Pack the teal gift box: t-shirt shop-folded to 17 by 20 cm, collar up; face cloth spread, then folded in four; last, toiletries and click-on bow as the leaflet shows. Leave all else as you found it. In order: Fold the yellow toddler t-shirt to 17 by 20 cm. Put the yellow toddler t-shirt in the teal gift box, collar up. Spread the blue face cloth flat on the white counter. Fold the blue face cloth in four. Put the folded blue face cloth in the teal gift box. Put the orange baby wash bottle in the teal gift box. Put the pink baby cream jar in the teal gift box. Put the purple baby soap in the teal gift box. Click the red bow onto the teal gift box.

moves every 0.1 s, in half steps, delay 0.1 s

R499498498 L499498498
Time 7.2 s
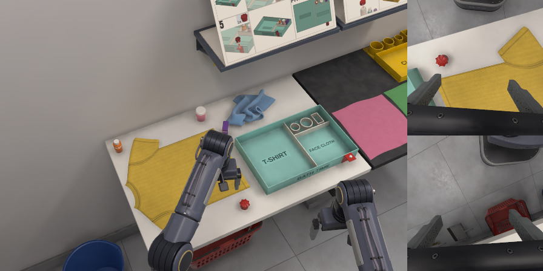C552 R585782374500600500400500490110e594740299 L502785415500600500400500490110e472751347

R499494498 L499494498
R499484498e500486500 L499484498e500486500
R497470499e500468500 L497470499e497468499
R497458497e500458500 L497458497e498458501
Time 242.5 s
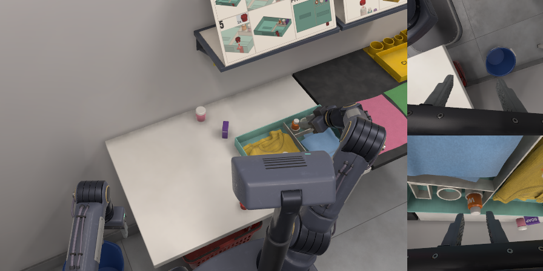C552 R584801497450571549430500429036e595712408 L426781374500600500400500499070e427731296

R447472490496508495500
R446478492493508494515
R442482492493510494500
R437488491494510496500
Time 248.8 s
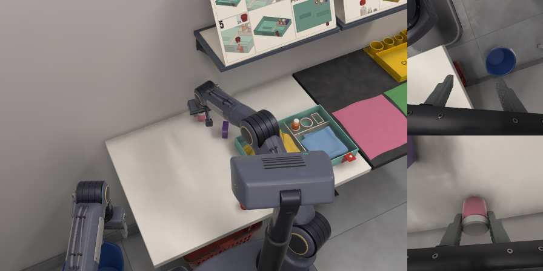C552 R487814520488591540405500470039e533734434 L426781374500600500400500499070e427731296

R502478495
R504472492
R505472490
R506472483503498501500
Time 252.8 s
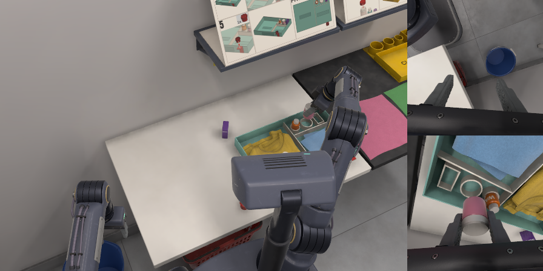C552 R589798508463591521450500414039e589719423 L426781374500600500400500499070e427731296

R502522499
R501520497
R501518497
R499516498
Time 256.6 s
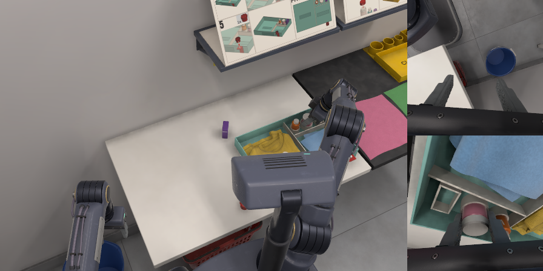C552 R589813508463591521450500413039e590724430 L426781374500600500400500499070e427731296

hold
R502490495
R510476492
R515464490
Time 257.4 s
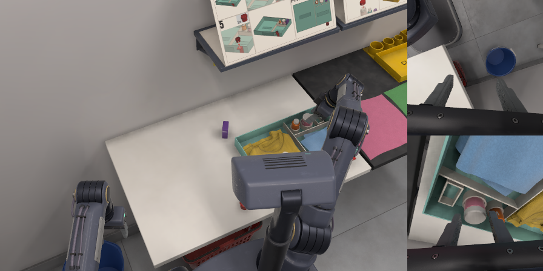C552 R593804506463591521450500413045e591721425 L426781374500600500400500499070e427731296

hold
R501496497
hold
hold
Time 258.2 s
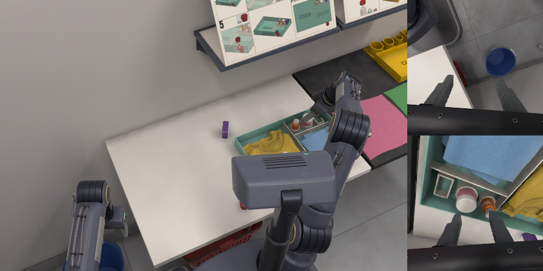C552 R588798503466591524442500419045e589716420 L426781374500600500400500499070e427731296

R438486478497526497500
R437490479499526498500
R435494479499528498500
R432498478497528499503
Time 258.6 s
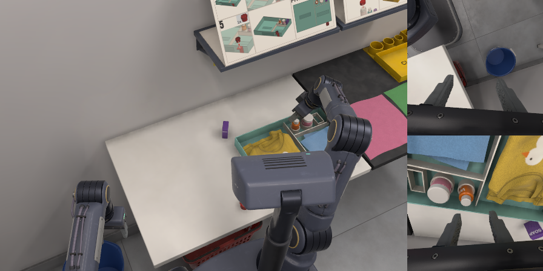C552 R574796498474592529426500432045e586711410 L426781374500600500400500499070e427731296

R426500478498530501500
R421500478498530501500
R417500478498530501500
R417502478497532499500
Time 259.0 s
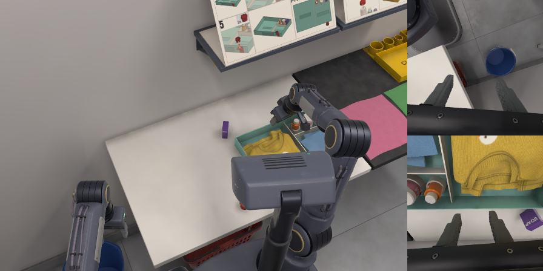C552 R557796494481593533413500450047e583708406 L426781374500600500400500499070e427731296

R420502481497532499500e455492500
R421502482498530501500e447494501
R422502484500530500500
R427504489500532500500
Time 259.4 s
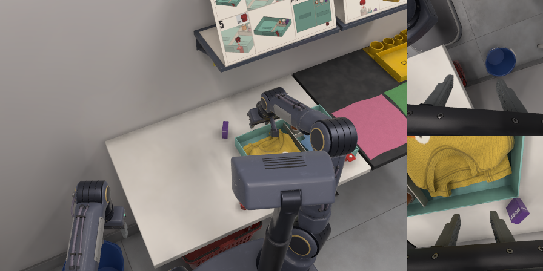C552 R539797490490593535404500472048e574707405 L426781374500600500400500499070e427731296

R434502495498532501503
R442504498498530501500
R449506502498522501500
R453506507498516501500
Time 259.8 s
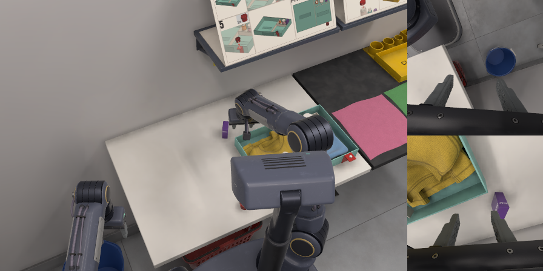C552 R525798489498593536400500494051e560708406 L426781374500600500400500499070e427731296

R454508513498514501500
R458512518500514500500
R462514523500514500500
R466512523498512501500
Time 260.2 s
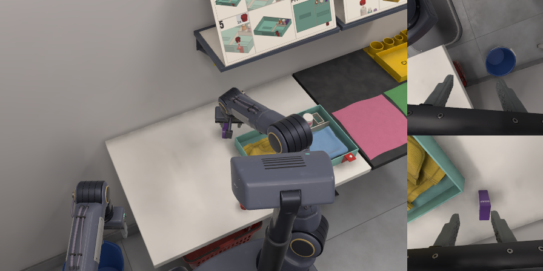C552 R514800493503594535400501505051e549711410 L426781374500600500400500499070e427731296

R480506516
R495500504501502502500
hold
hold
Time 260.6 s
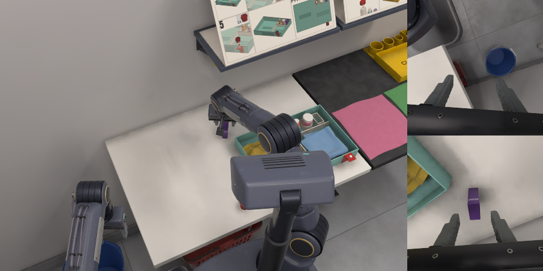C552 R511802495504594534401500510051e543714413 L426781374500600500400500499070e427731296

R502500499
hold
R503500501
hold
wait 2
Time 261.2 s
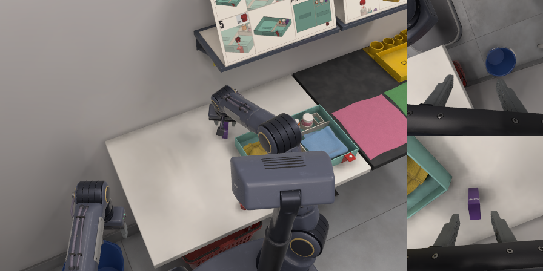C552 R511802496503594534400500510051e543714413 L426781374500600500400500499070e427731296

R503508501500500500496
R504518505500502500493
R505522507
R502522506500502500490
R502522506
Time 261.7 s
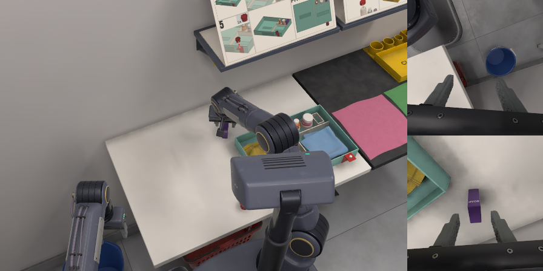C552 R511805497504594534401500511051e542715414 L426781374500600500400500499070e427731296

R503524507500500500497
R503524509
R503524509
R502514506
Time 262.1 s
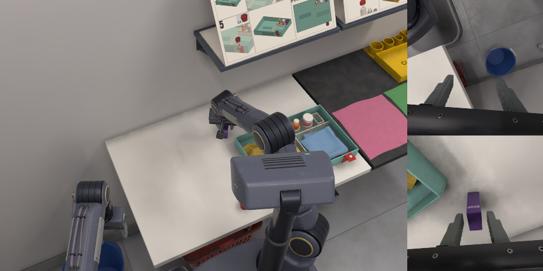C552 R511811498504594533401500511038e540718417 L426781374500600500400500499070e427731296

hold
hold
R504498499500500500462
hold
hold
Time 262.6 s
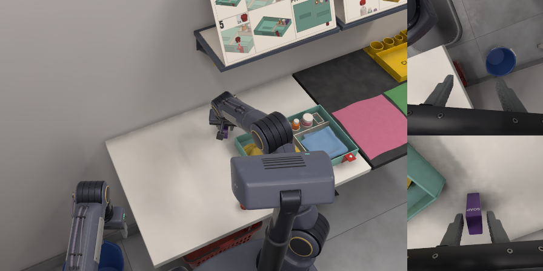C552 R511812499504594534401500511038e539719418 L426781374500600500400500499070e427731296

hold
hold
hold
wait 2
R500486496
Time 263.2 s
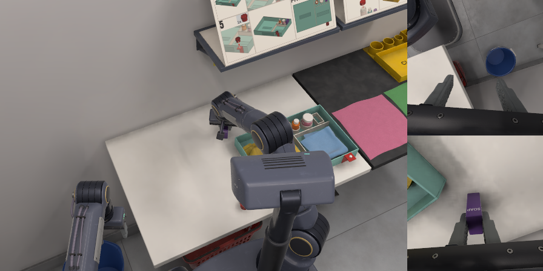C552 R511812499504594533401501511021e539719418 L426781374500600500400500499070e427731296

R500474494
R502470493
R505470492
R506468487503498501500
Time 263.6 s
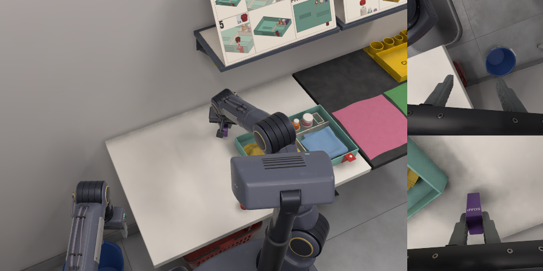C552 R511808498504594533401500511021e540717417 L426781374500600500400500499070e427731296

R509466484504494500500
R510466481504494499500
R512466476504494499500
R514470474504494500500
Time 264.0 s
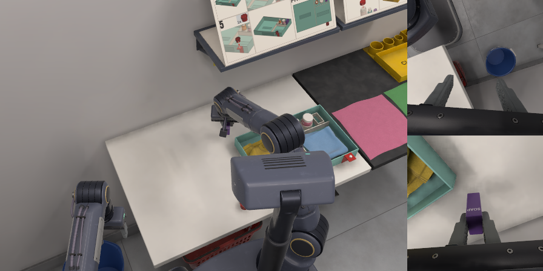C552 R513800495503593536400500507021e545713412 L426781374500600500400500499070e427731296

R518474474504494500500
R527480475502492499500
R543484478500488500500
R567486484500488500500
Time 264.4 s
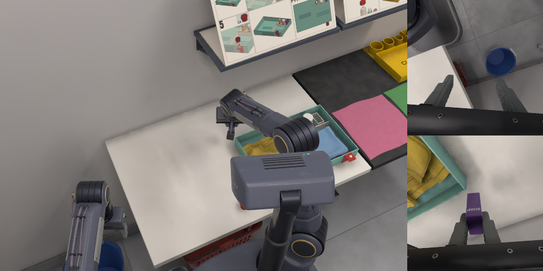C552 R518795489501592539400500501021e552709406 L426781374500600500400500499070e427731296

R586486489497488499500
R599488495497486499500
R603490502498486501500
R600492512500486500500
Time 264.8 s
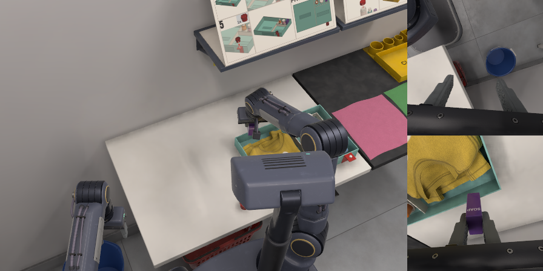C552 R537793488497593538400500491021e568706402 L426781374500600500400500499070e427731296

R592494519500488500500
R584498524497488499500
R576498527497490499500
R576498532499490498500
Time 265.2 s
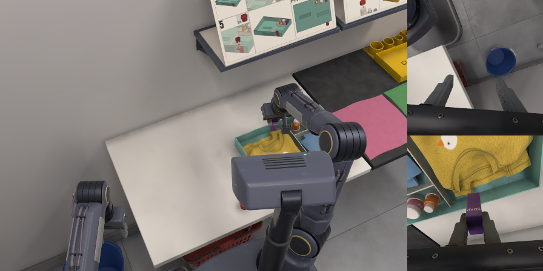C552 R556792492493593536402500481021e579706402 L426781374500600500400500499070e427731296

R576498533500490500500
R576498533500490500500
R578498533499490498500
R576498532499488498500
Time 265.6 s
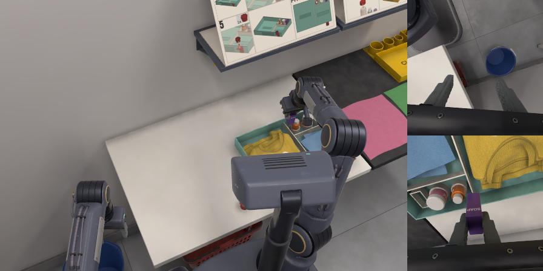C552 R572792500491593535403500474021e581708406 L426781374500600500400500499070e427731296

R573498530500488500500
R566500529500490500500
R564498528500490500500
R556498524499490498500
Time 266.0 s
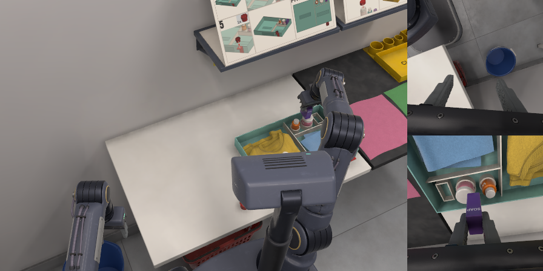C552 R587792507488594533406500466021e582711413 L426781374500600500400500499070e427731296

R550500520499490498500
R543508518500492500500
R539516518500494500500
R529524515500496500500
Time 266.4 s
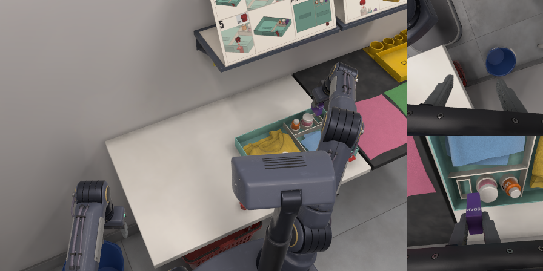C552 R598794512486594531409500459021e584716421 L426781374500600500400500499070e427731296

R521528511500496500500e499516526
R510524505
R502518499
R501518497
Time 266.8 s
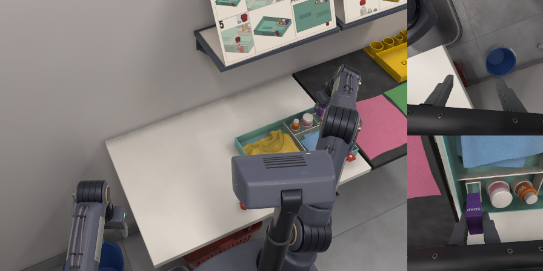C552 R601799514486594531410500457021e585719426 L426781374500600500400500499070e427731296

R501516497
R499516498
R499512498
R501506497
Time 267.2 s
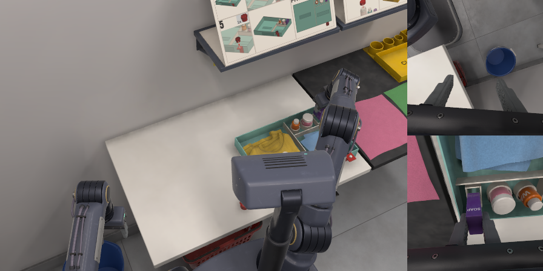C552 R601803514486594531410500457021e585720427 L426781374500600500400500499070e427731296

hold
hold
R500498500
hold
R500502500
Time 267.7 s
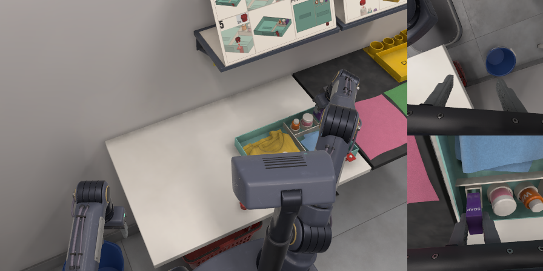C552 R602804514486594531410500457021e585720427 L426781374500600500400500499070e427731296

R502504499
R502506499
R500506500
R499506498
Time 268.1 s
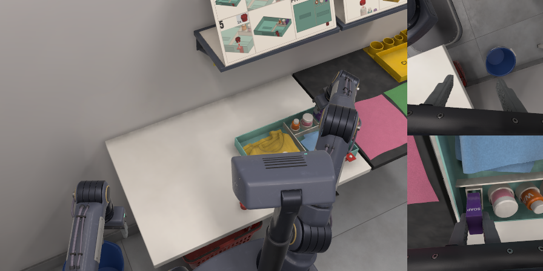C552 R602805514486594531410500457021e585721428 L426781374500600500400500499070e427731296

R501506497
R501506497
R499506498
R499508498
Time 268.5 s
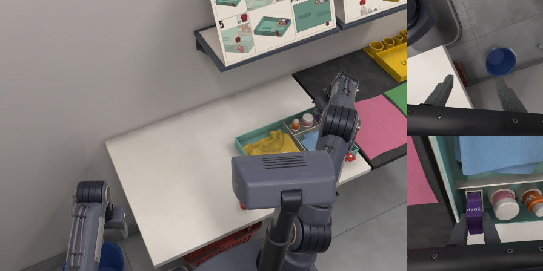C552 R602807514486594531410501457021e585721428 L426781374500600500400500499070e427731296

R499512498
R499516498
R502518499
R502508499
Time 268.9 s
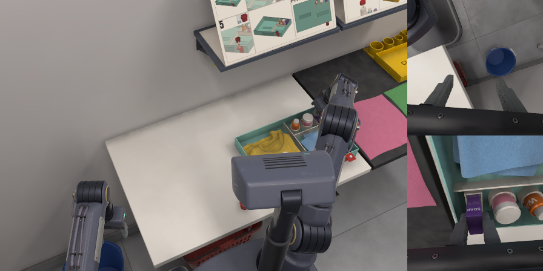C552 R601809514486594531410500457021e585722429 L426781374500600500400500499070e427731296

R501506497
R501506497
R501506497
R499504498
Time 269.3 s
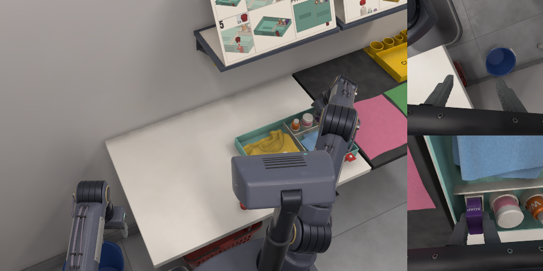C552 R602811514486594531410500457021e585722430 L426781374500600500400500499070e427731296

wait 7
R499498498500500500510
R499498498500500500506
hold
R501498497
